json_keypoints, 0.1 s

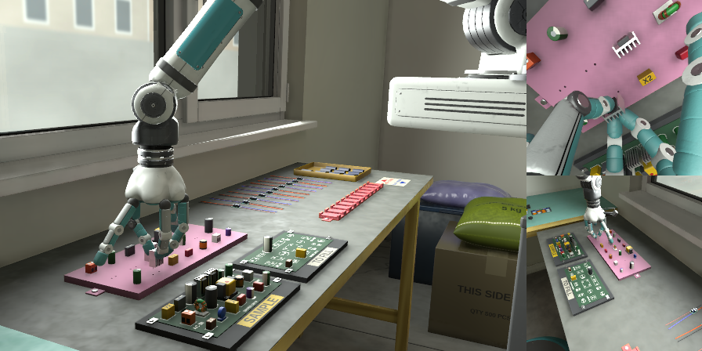R 458 457 45, 0 0 -100, -96 -29 0, 10, tips 0 -13 146, 104 -34 137, 7 11 146, -7 11 146, -104 -34 137. Camera -272 999 348, 66 -73 -18, -74 -67 3
{"arm": {"points": [457.9, 457.7, 164.9, 472.2, 461.7, 44.8, 443.6, 453.0, 44.9], "thumb": [0.0, -13.4, 146.1], "index": [103.6, -33.7, 136.7], "middle": [7.1, 10.6, 145.8], "ring": [-6.9, 10.6, 145.9], "little": [-103.7, -33.6, 136.8]}}

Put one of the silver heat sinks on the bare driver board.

{"arm": {"points": [458.1, 455.6, 186.6, 467.6, 457.8, 66.6, 448.3, 452.5, 66.7], "thumb": [0.0, -0.2, 139.0], "index": [97.6, -31.7, 140.7], "middle": [1.9, 2.0, 140.2], "ring": [-1.7, 2.0, 140.3], "little": [-97.7, -31.6, 140.8]}}
